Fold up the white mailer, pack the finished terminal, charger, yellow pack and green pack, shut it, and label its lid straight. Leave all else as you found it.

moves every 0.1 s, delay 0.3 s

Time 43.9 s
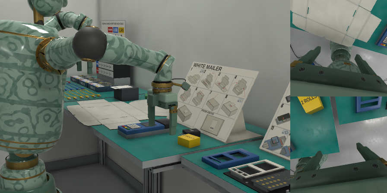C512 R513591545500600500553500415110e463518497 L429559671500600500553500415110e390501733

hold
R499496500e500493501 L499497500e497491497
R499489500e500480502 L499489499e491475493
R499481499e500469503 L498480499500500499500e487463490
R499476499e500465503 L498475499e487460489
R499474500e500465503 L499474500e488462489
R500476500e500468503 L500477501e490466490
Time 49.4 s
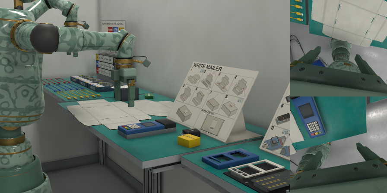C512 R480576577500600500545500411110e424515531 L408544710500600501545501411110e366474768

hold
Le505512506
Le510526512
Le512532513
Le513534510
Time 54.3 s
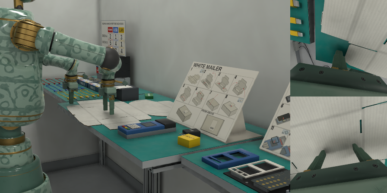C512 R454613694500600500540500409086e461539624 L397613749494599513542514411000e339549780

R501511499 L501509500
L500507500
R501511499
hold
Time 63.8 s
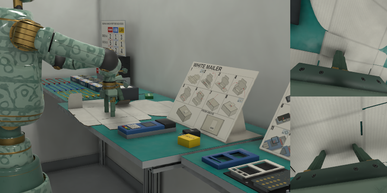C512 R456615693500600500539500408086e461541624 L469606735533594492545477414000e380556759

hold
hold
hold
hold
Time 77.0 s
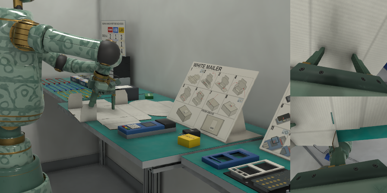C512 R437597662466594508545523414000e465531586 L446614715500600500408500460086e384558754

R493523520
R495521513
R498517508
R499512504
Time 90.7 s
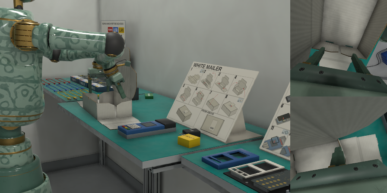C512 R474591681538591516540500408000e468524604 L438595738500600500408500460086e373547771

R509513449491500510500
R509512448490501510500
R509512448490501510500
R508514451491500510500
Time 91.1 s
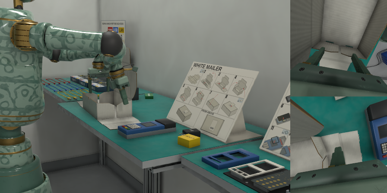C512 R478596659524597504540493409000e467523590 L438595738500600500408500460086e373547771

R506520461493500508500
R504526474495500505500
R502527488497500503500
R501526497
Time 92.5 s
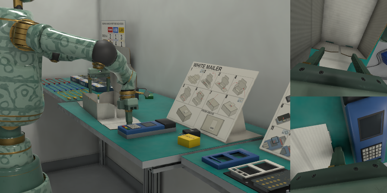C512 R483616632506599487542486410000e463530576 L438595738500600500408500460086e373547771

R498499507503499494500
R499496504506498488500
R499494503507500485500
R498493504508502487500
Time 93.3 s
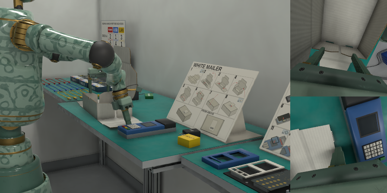C512 R482614634527596497538486409000e461531572 L438595738500600500408500460086e373547771

R496486507517500507500
R496486508518500507500
R495484510518500506500
R494481512516500506500
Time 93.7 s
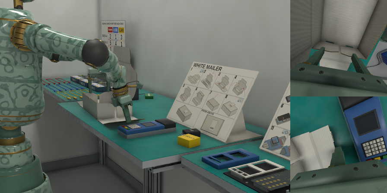C512 R482608635521596516534508406000e457529563 L438595738500600500408500460086e373547771

R493478515510499504500e497491494
R492474519504498501500
R490472524501497500500
R489473527501496500500
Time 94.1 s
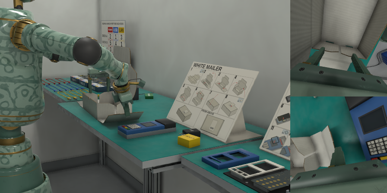C512 R480601639513592538532532411000e451527554 L438595738500600500408500460086e373547771

R489476527
R490480524
R494488516
hold
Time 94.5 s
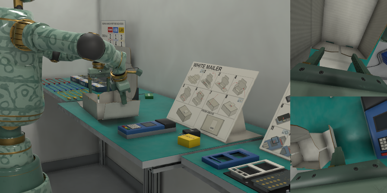C512 R476590648511591540536534413000e454523557 L438595738501600500408501460087e373547771

R500499501500499500500
hold
hold
R500500501500500500540
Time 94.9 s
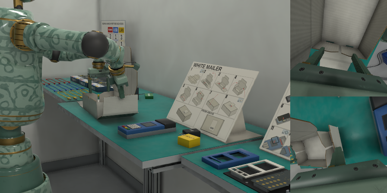C512 R474586654511591540536534413000e457522562 L438595738501600501408501460087e372547771

R500500501500500500540
R500500501500500500540
R500500501501500500540
R500500501501500500540
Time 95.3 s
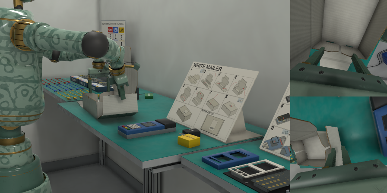C512 R474586654511591540537533413034e457522562 L438595738501600501408501460087e372547771

R500500500500500500520
R499499502
R494500512501500501500
R489502523
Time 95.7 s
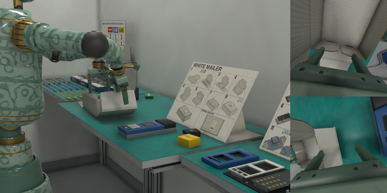C512 R474586654511591540537534414099e457522562 L438594738501600501408501460088e372547771

R487505529502501501500
R486508532504501502500
R486513532505500502500
R487516530506500502500
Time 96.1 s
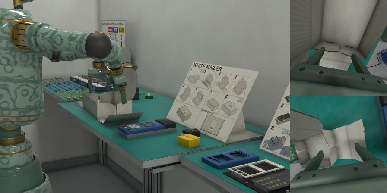C512 R471586660510590541537535414100e459523565 L438595737500600500408500460086e373547771

R489517525507500503500e503515516
R492516520506500502500e502512512
R495510511
R498504503
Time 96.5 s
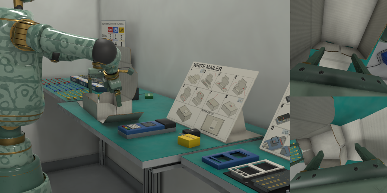C512 R465593673507587548535543417100e463529576 L438595737500600500408500460086e373547771

hold
hold
R506484488500500500460
R512472475500500500460
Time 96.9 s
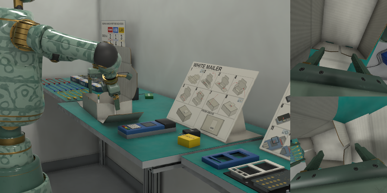C512 R463596677507585551534546418100e463532579 L438595737500600500408500460086e373547771

R516483463500500501460
R518501457500500501460
R520509454500500500460
R520511453499500500475
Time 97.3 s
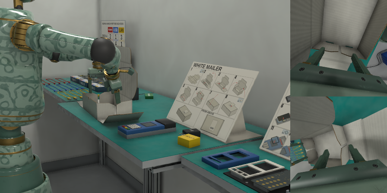C512 R467589670507585552534547419054e462528573 L438595737500600500408500460086e373547771

R520510453
R520511454500500500500
R518515458
R514521466
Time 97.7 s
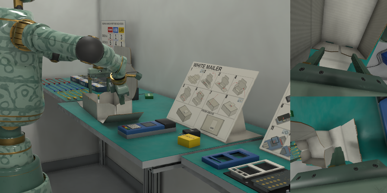C512 R475593649506585552534547418000e453526556 L438595737500600500408500460086e373547771

R507527485501500501500
R499529503502500501500
R494523515502500501500
R491515520503500501500e510507513
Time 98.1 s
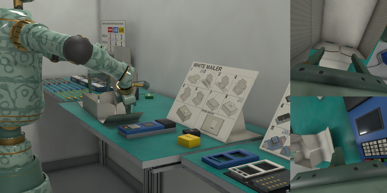C512 R482600633506585552534548419000e445525547 L438595737500600500408500460086e373547771

R490508523
R490504524502500501500
R490501525503500501500
R491498523503500501500
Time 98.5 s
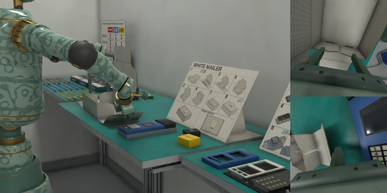C512 R479610639504583556533551421000e448529551 L438595737500600500408500460086e373547771

R493490518503500501500
R495484512503500501500
R497488505502500501500
hold
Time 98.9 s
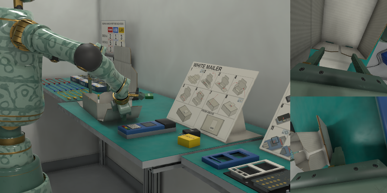C512 R475610649503581559532555423000e452532556 L438595737500600500408500460086e373547771

R500499501
hold
hold
hold
R500500501
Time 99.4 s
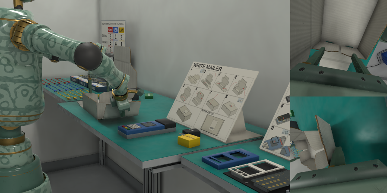C512 R474606651502579561532557424000e452531556 L438595738500600500408500460086e373547771

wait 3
R500500501500500500540
R500500501500500500540
R499500501500500500540
R499500502500500500518
R499500502
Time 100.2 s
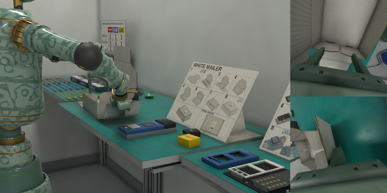C512 R474606651502579561532557424012e452531556 L438595737500600500408500460086e373547771

hold
R498495505
R495487512
R492483518
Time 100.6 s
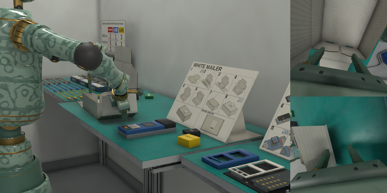C512 R474605651502579561532557424057e452531556 L438595737501600500408501460087e373547771

R491483522
R490486524
R489489525
R489492526
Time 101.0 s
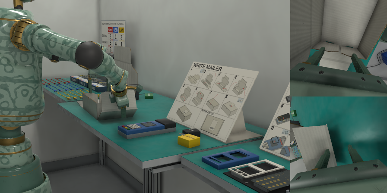C512 R473601655502579561532557424057e453530557 L438595737500600500408500460086e373547771

R489494527
R489497526498500499500
R490499525496500498500e513501528
R490502524493499497500
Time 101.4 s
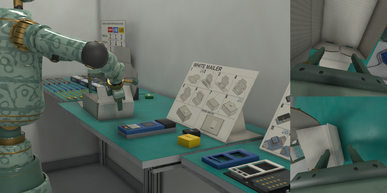C512 R468596665502579561532557424057e457531564 L438595737500600500408500460086e373547771

R491504522491499496500
R493504517492500497500
hold
hold
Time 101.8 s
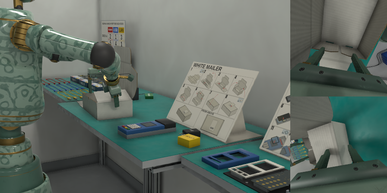C512 R464595676504583556533552421057e462532576 L438595737500600500408500460086e373547771

hold
R500507500493500497500
R501512500487500495500
R501513500484500494500
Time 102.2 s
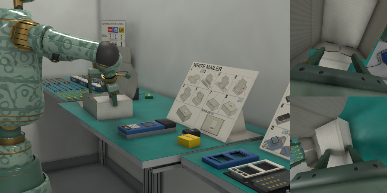C512 R462596680507586551535546418058e464532583 L438595737500600500408500460086e373547771

R502512500483500493500
R501513499483500493500
R501515497484500493500
R503518494486500494500
